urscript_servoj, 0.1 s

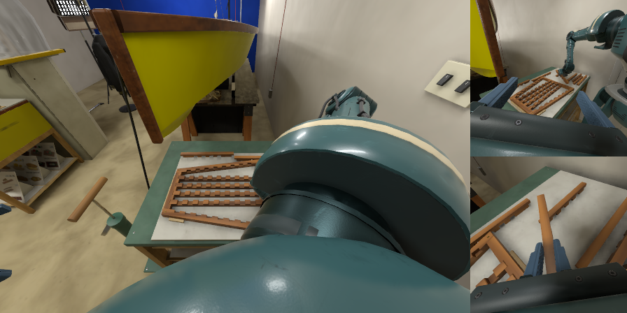R joints 49 87 -112 132 20 -100 -19, 158 -502 93, -5 -78 -62, -100 2 6, 19. L joints 35 28 -18 89 -58 89 -77, 446 97 335, -25 -97 -7, -94 26 -21, 110. Torso joints 460. Base. Head -53 43. Camera 79 -66 612, 44 -58 -69, -80 -60 0
servoj([0.8517, 1.5189, -1.9587, 2.3093, 0.3545, -1.7414, -0.3323]) # right
rq_move(211) # right
servoj([0.6195, 0.4864, -0.3193, 1.5467, -1.0137, 1.5572, -1.3514]) # left
rq_move(0) # left
set_torso([0.460])
set_base([0.000, 0.000, 0.0000])
set_head([-0.9256, 0.7583])

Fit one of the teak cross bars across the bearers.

servoj([0.8455, 1.4692, -1.9592, 2.3288, 0.2454, -1.7635, -0.4316]) # right
rq_move(255) # right
